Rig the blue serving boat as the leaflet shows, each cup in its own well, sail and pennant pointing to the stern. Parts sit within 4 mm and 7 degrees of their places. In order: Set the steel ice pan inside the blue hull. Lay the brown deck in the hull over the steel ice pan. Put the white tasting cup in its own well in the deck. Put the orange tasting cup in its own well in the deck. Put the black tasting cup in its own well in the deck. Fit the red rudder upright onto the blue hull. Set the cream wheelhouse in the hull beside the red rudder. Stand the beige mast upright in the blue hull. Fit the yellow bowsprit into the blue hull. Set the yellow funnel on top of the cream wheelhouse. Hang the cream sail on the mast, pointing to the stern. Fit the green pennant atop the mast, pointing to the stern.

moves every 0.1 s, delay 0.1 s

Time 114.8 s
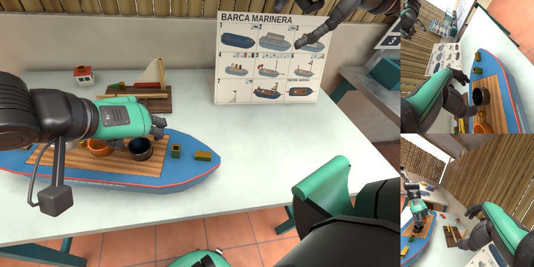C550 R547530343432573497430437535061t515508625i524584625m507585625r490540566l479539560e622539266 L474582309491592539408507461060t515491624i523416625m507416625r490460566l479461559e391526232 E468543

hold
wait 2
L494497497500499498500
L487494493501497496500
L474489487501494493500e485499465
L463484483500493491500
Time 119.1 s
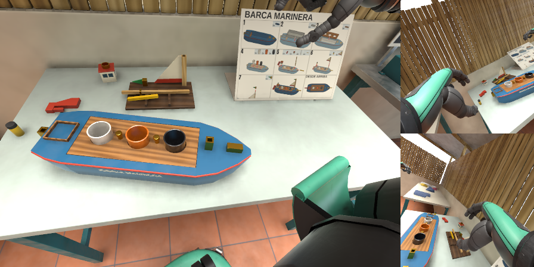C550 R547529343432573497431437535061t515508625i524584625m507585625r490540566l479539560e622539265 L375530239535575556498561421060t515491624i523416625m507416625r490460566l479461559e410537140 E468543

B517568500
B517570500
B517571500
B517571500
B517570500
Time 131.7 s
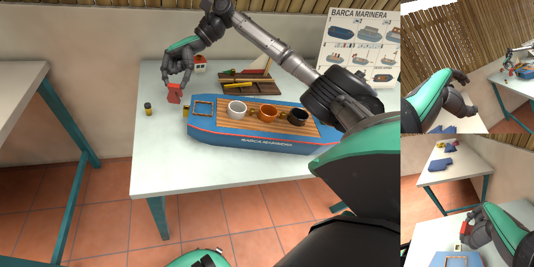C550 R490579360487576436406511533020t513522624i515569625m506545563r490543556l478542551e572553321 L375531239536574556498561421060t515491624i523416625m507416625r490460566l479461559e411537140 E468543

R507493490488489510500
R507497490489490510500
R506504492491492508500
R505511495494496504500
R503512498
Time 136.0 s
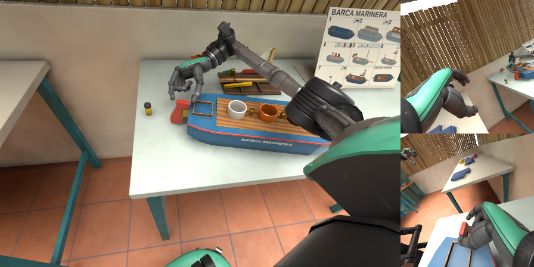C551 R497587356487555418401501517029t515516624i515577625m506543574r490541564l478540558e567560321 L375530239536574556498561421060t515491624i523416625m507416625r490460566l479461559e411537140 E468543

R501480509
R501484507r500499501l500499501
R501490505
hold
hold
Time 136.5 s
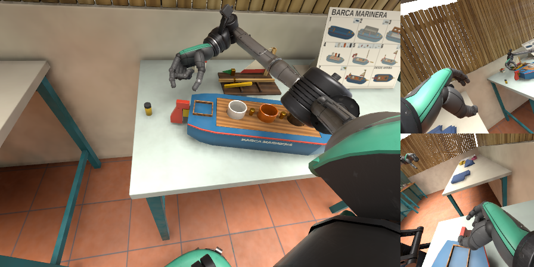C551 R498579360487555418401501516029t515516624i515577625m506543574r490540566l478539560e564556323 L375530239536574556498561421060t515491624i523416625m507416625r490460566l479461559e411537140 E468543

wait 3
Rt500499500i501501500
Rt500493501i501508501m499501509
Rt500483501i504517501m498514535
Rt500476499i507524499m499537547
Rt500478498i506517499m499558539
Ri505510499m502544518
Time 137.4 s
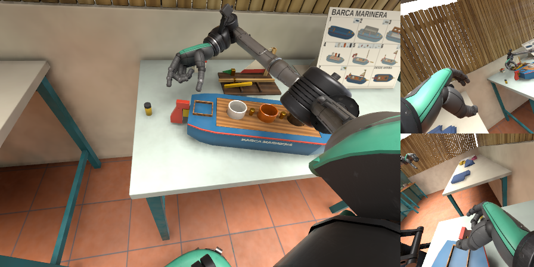C551 R498579360487555418401501516058t515501625i518594626m505555608r490540566l478539560e564556323 L375530239536574556498561421060t515491624i523416625m507416625r490460566l479461559e411537140 E468543

Ri503505499m502530503
hold
hold
hold
R502500510504504497500t500509501i500495501m500495500
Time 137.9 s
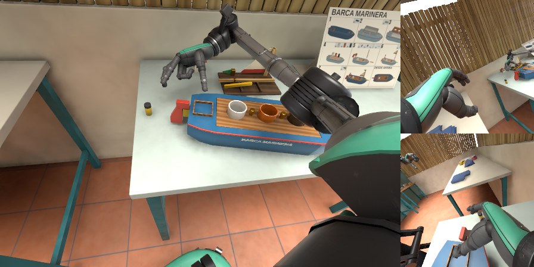C551 R498579360487555418401501516096t515488623i524606624m506606625r490540566l478539560e564556323 L375530239536574556498561421060t515491624i523416625m507416625r490460566l479461559e411537140 E468543

R504502520508508494500i500489501m500489500
R505503527512511493500t500508501i500488501m500488500
R505503529513511493500t500506500i500496500m500495500
R506503531513512492500t500502500
R505503531514512492500t500509501i500498500m500498500r500500499l501500499e506488502
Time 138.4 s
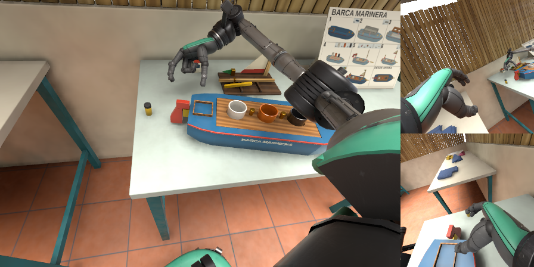C551 R499581370482568428405507530082t515498624i524594626m506595625r490540566l478539560e565553324 L375530239536574556498561421060t515491624i523416625m507416625r490460566l479461559e411537140 E468543

R505504530514513492500t500501500i500498500r500500501l501500500
R505504530514513492500t500505500i500499500m500498500r500501500
R505504530514512492500t500498500i500499500r500500501
R505504530514512492500t500498500
R504504530514512492500i500499500
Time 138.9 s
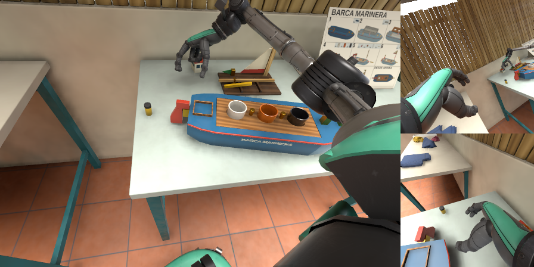C550 R502584387480585451415511552075t515503625i524593626m506593625r490541566l479539560e567548324 L375530239536574556498561421060t515491624i523416625m507416625r490460566l479461559e411537140 E468543

R504504530514513492500
R504504529514513492500
R504504529514512492500
R503505530514512492500
R503505530514512493500
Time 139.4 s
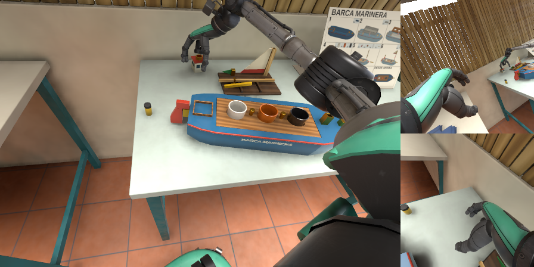C550 R505587403485596476431507572077t515501625i524592626m506593625r490540566l479539560e567546325 L375530239536574556498561421060t515491624i523416625m507416625r490460566l479461559e411537140 E468543

R503506529514512492500
R503505530514513492500
R502505530514513492500
R502506530514512492500
R502507529514512492500
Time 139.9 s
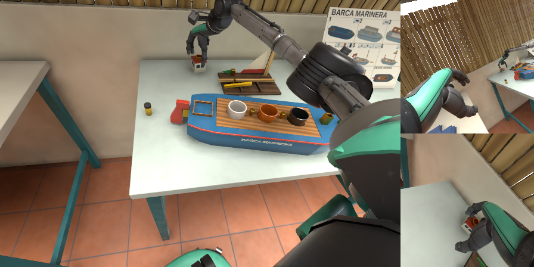C550 R507589420497600501449497586077t515501625i524592626m506593625r490540566l479539560e562545326 L375530239536574556498561421060t515491624i523416625m507416625r490460566l479461559e411537140 E468543

R503506529513512492500
R502505526512511493500
R501504520510509494500
R500502512
R500501504
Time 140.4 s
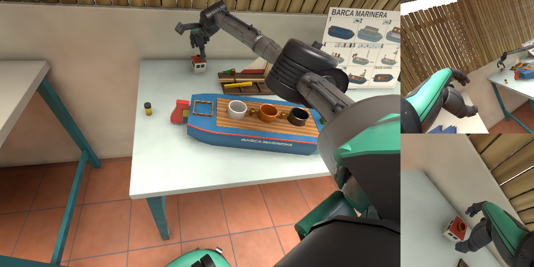C551 R509592435513597522466484593077t515501625i524592626m506593625r490540566l479539560e549545327 L375530239536574556498561421060t515491624i523416625m507416625r490460566l479461559e411537140 E468543

R500501500501500500500
hold
hold
hold
R501507500500501500500
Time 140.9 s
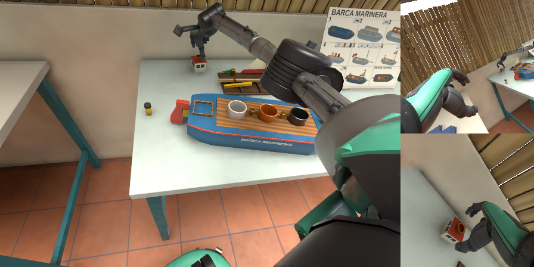C551 R509593436513597523466483593077t515501625i524592626m506593625r490540566l479539560e549545327 L375530239536574556498561421060t515491624i523416625m507416625r490460566l479461559e411537140 E468543

R502514500500502499500
R502518501
R501516501500501500500
R500515502
R501514502
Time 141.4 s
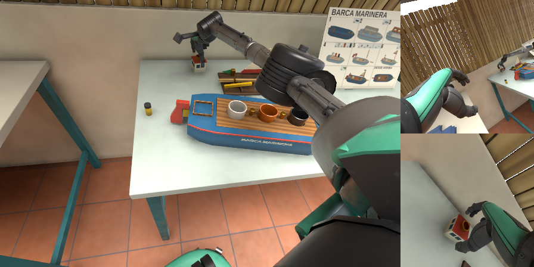C551 R510599436514596522468483593077t515501625i524592626m506593625r490540566l479539560e546547326 L375530239536574556498561421060t515491624i523416625m507416625r490460566l479461559e411537140 E468543

R500513502
R501511502
R500507501
R500502501
hold
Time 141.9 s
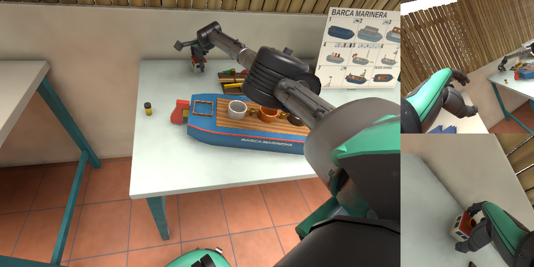C551 R510605437514597522468483593077t515501625i524592626m506593625r490540566l479539560e540548325 L375530239536574556498561421060t515491624i523416625m507416625r490460566l479461559e411537140 E468543

hold
Rt500502500i500498500m500497500
Rt500504500i500496500m500495500
Ri500496500m500495500
Rt500504500i500496500m500495500
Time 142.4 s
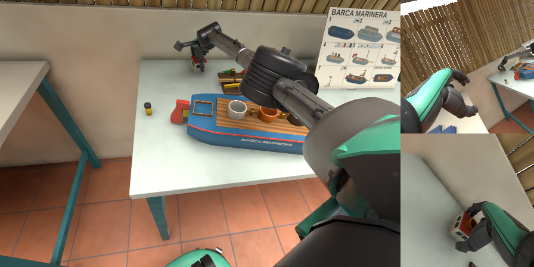C551 R510605437514596522468483593070t515504625i524589626m506589625r490540566l479539560e539548325 L375530239536574556498561421060t515491624i523416625m507416625r490460566l479461559e411537140 E468543

Rt500504500i500496500m500495500
Rt500504500i500496500m500495500
Rt500504500i500496500m500495500
Rt500504500i500495500m500495500
Rt500504500m500495500
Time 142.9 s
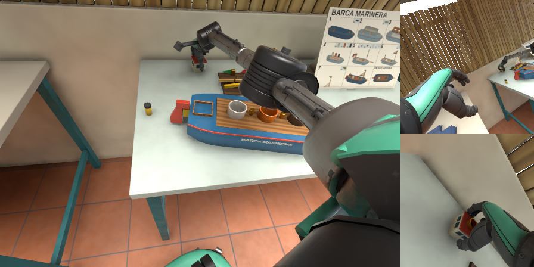C551 R510605437514596522468483593059t515509625i524584626m506582625r490540566l479539560e539548325 L375530239536574556498561421060t515491624i523416625m507416625r490460566l479461559e411537140 E468543

Rt500504500i500495500m500495500
Rt500504500i500495500m500495500
Rt500504500i500495500m500495500
Rt500504500i500495500m500499500
Rt500499500i500494500
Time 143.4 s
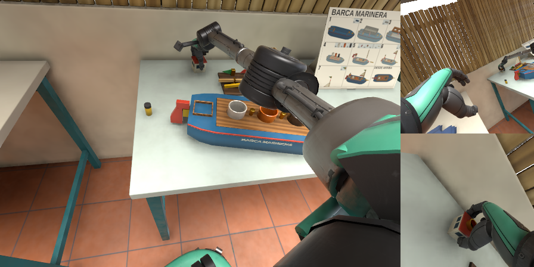C551 R510605437514596522468483593049t515513625i524577626m506576626r490540566l479539560e539548325 L375530239536574556498561421060t515491624i523416625m507416625r490460566l479461559e411537140 E468543

Rt500506499i500497499m500496499r500500499
Rt501518497i499493498m500491497r500500497l500501498
Rt502529494i498489497m500487496l500500497
Rt502530494i498487498m500487496r500500497l501500497
R500498500t502530493i499486497m499485496r500500497l501500497
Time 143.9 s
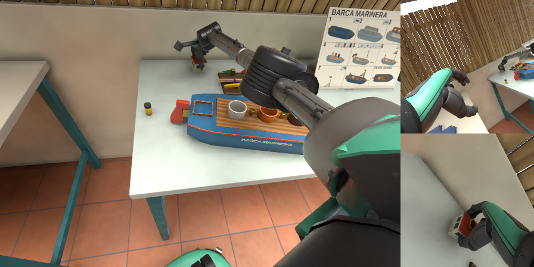C551 R510605437514596522468483593045t515515624i523575625m506575625r490540564l479539557e539548325 L375530239536574556498561421060t515491624i523416625m507416625r490460566l479461559e411537140 E468543

R500491500r500500497
R500484500r500500497l500500498
R501481500r500500497l500500498
R501483499
R501489499r500501497l500501498
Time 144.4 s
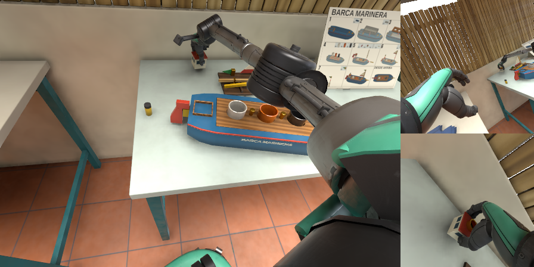C551 R510599437514596522468483593045t515515624i524575625m506574625r490540559l479539554e544547326 L375530239536574556498561421060t515491624i523416625m507416625r490460566l479461559e411537140 E468543

hold
hold
Rr500501499l500501499
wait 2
R500494492500497500500r499501499l500501499e522498501
R500489482500492500500e545498500
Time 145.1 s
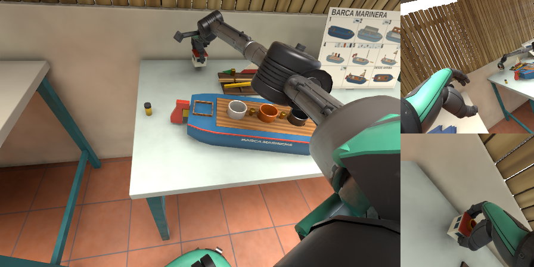C551 R510598437514596522468483593045t515515624i524575625m506574625r490541557l478541552e545546326 L375530239536574556498561421060t515491624i523416625m507416625r490460566l479461559e411537140 E468543

R503483469500488500500
R503480460499484500500
R503477454499482499500
R502477452499481499500
R502479452499481500500
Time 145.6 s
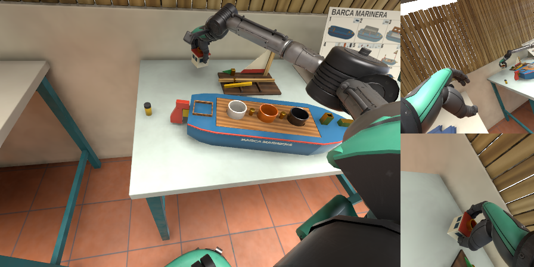C551 R510588419509596526446483582045t515515624i524575625m506574625r490542556l478542551e572545323 L375530239536574556498561421060t515491624i523416625m507416625r490460566l479461559e411537140 E468543

R502480453498481500500
R502483453498481500500
R502485453498481500500
R502486453499481500500
R502487453499480499500
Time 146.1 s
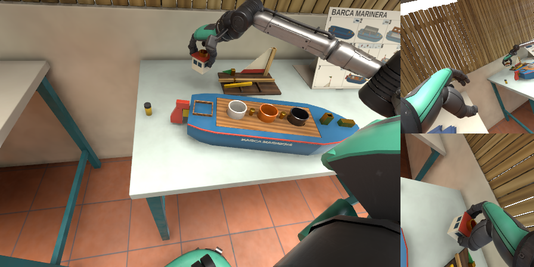C551 R511579395501596527422484560045t515515624i524575625m506574625r490542556l478542551e592540314 L375530239536574556498561421060t515491624i523416625m507416625r490460566l479461559e411537140 E468543

R502490453499480499500
R502491453498481500500
R502494453498481500500
R502496453499481500500
R502498454499481500500
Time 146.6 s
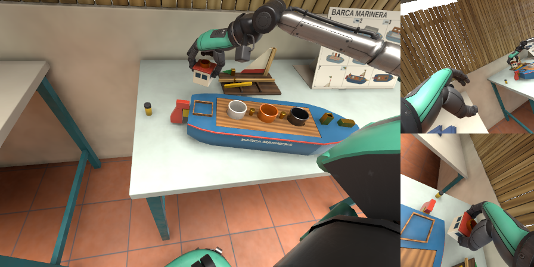C551 R511575368492596526405485527045t515515624i524574625m506574625r490542556l478542551e606534302 L375530239536574556498561421060t515491624i523416625m507416625r490460566l479461559e411537140 E468543

R502500455499481499500
R501504463499484499500
R500509472498488500500
R500513484498493500500
R500514494
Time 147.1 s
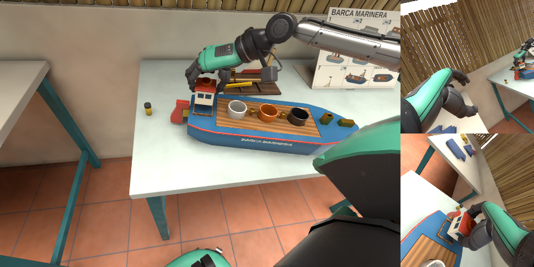C550 R512577352487597522401486505045t515515624i524574625m506574625r490542556l478542551e611530296 L375530239536574556498561421060t515491624i523416625m507416625r490460566l479461559e411537140 E468543

R501509499
hold
hold
hold
R500500500
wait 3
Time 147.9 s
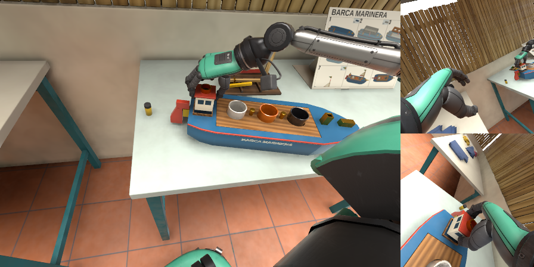C551 R512580351487597521401486504045t515515624i524574625m506574625r490542556l478542551e611530296 L375530239536574556498561421060t515491624i523416625m507416625r490460566l479461559e411537140 E468543

R500502500
R499504501
R499506501500501500500
R500506501
R501506500
R500505500
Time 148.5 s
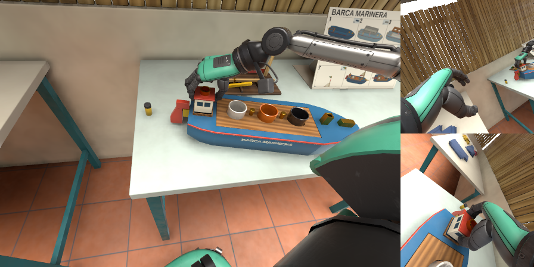C551 R512583352487597521401486505045t515515624i524574625m506574625r490542556l478542551e611531296 L375530239536574556498561421060t515491624i523416625m507416625r490460566l479461559e411537140 E468543

R500505500
R500505500
R500504500
hold
hold
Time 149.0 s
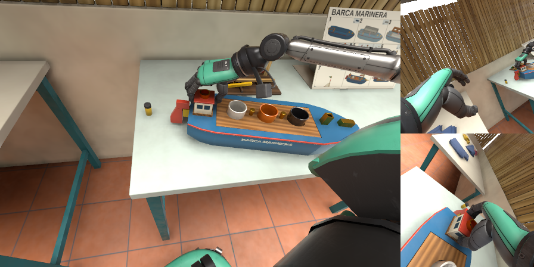C550 R512585352487597522401486505045t515515624i524574625m506574625r490542556l478542551e610531297 L375530239536574556498561421060t515491624i523416625m507416625r490460566l479461559e411537140 E468543

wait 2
Rt500516498i499493499m500493498
Rt500501500i500500501m500499500
Rt500499500i500501500m500501500
Rt500499500i500502500m500502500
Rt500499500m500502500
Rt500498500i500503500m500503500
Rt500494500i500508500m500508500r500500503l500499503
Rt500495500i500507500r500499504
Rt500498500r501497505l501498506
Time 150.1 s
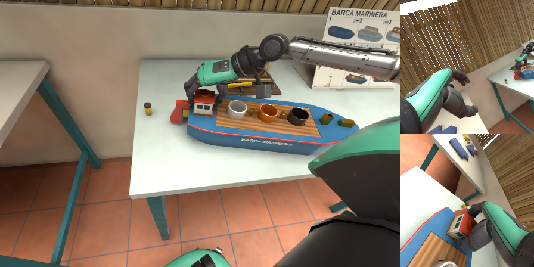C551 R512586352487597522401486505058t515509625i524582625m506582625r490542558l478541552e610531297 L375530239536574556498561421060t515491624i523416625m507416625r490460566l479461559e411537140 E468543

Rr500499506l501499503
Rl500500503
Rt500501500r500501503l500500502
R501496499r500500502
R502489497r500500502
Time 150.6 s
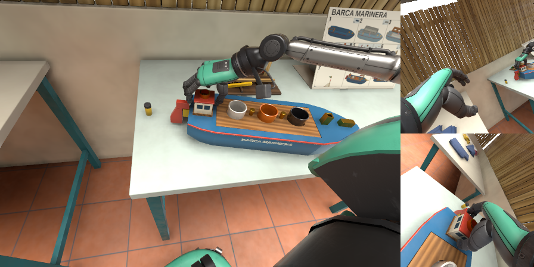C551 R512586352487597522401486505061t515508624i524584625m506585625r490541564l478540557e610531297 L375530239536574556498561421060t515491624i523416625m507416625r490460566l479461559e411537140 E468543

R503483496l501500501
R503479495r500500501
R502480495
R502483496l500499501
R501489498
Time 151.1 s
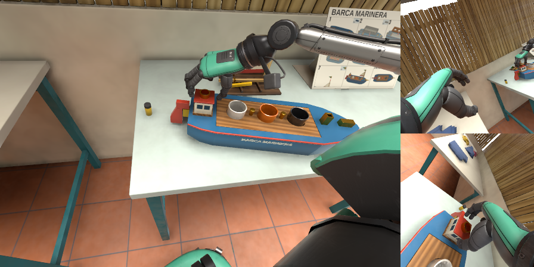C550 R513577350487597522401486504061t515509624i524584625m506585625r490540566l479540559e612529294 L375530239536574556498561421060t515491624i523416625m507416625r490460566l479461559e411537140 E468543

R501495499
hold
hold
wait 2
R503500505499503501500t500505500i500494500m500495500
R506500511498506502500t500511500i500489500m500489500
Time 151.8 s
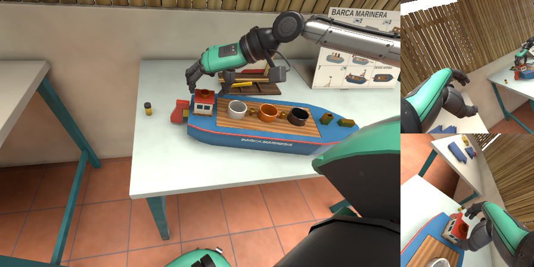C551 R513575349487597522401486505061t515509624i524584625m506585625r490540566l479539560e612528293 L375530239536574556498561421060t515491624i523416625m507416625r490460566l479461559e411537140 E468543

R510500522496510503500t500512500i500488500m500488500
R514500531494514503500t500510500i500495500m501493500
R515500538493517504500t500503500i500496500m500495500
R515500540492517504500t500503500m500497500
R515499540493517504500
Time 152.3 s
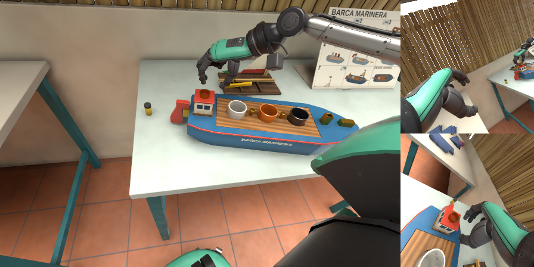C550 R518575361486598516405482525036t515521625i524573625m506573625r490540566l479539560e611529295 L375530239536574556498561421060t515491624i523416625m507416625r490460566l479461559e411537140 E468543

R515499539494516504500t501510498i499494499m500495499r500500497l500501498
R515500540494517504500t500502500i500499500m500499500r500500499l501500500
R515500542493517504500t500499500m500501500r500500501
R515500543493517503500r500500502l500500501
R516500542493517503500r500500501e487505515
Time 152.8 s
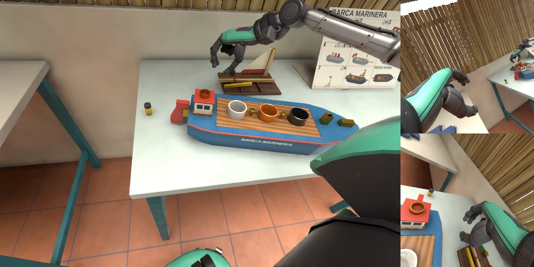C550 R526575382482598508418480554028t515526624i523569625m506569625r490540565l479539559e607533301 L375530239536574556498561421060t515491624i523416625m507416625r490460566l479461559e411537140 E468543

R518502539493518504500
R520502537494518504500
R523508532494518503500
R526510529494517503500
R531514524493517504500
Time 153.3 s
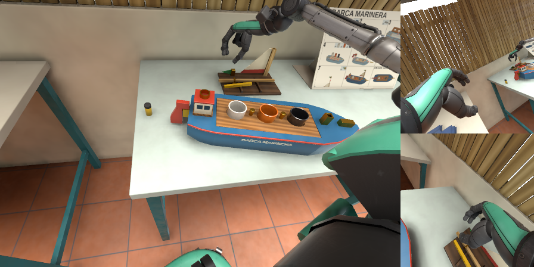C550 R536576401476597501441484579032t515523624i524570625m506571625r490540566l478539559e600536308 L375531239536574556498561421060t515491624i523416625m507416625r490460566l479461559e411537140 E468543

R534517519493518504500
R538521514493518504500
R540523511493517504500
R540524509494517503500
R537523508494516503500
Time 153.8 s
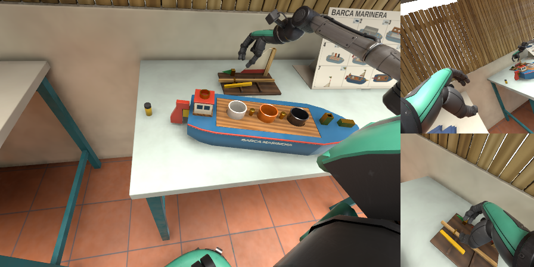C550 R556587411467594497472494596032t515523624i524570625m506571625r490540566l478539559e599539309 L375530239536574556498561421060t515491624i523416625m507416625r490460566l479461559e411537140 E468543

R530518506495513502500
R521512504496509502500
R511506502
hold
hold
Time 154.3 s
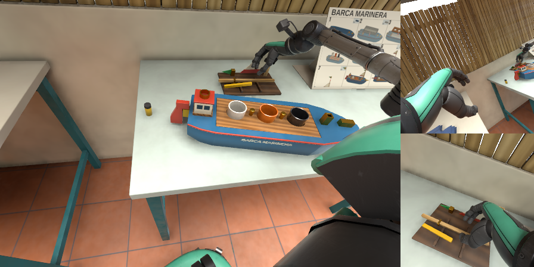C550 R567594413463593496488500599032t515523624i524570625m506571625r490540566l478539559e599540309 L375530239536574556498561421060t515491624i523416625m507416625r490460566l479461559e411537140 E468543

hold
hold
R498509499
R495518499500501499500
R494522499
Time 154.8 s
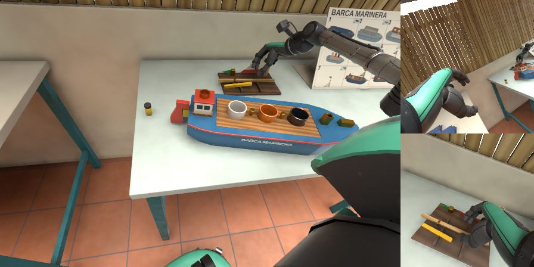C550 R567595413463593496488499599032t515523624i524570625m506571625r490540566l478539559e599540309 L375531239536574556498561421060t515491624i523416625m507416625r490460566l479461559e411537140 E468543

R495519499
R496517499
R497515499
R498510500
hold
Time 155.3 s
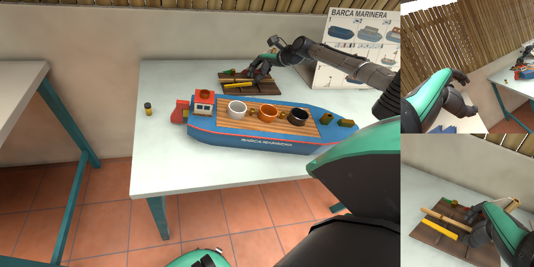C550 R564605413464593496489500599032t515523624i524570625m506571625r490540566l478539559e597543310 L375530239536574556498561421060t515491624i523416625m507416625r490460566l479461559e411537140 E468543

hold
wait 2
Rt500503500i500498500m500498500
Rt500509500i500492500m500492500
Rt500512500i500488500m500488500
Rt500511500i500489500m500488500
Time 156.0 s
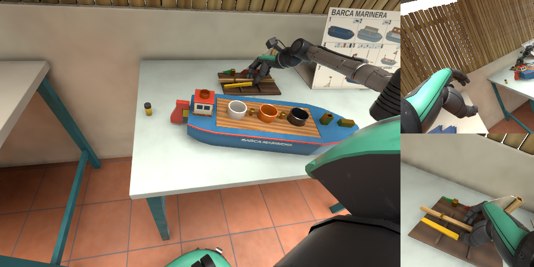C550 R564606413464593496489500599022t515528624i524565625m506566625r490540566l478539559e597544310 L375531239536574556498561421060t515491624i523416625m507416625r490460566l479461559e411537140 E468543

Rt501506498i499497499m500497499r500500499
Rt500501500i500498500m500499500r500500499
Rt500504499i500497499m500497499
Rt501513496i499491498m500492498r500500498l501500498
Rt503523491i498488496m499488495r500500497
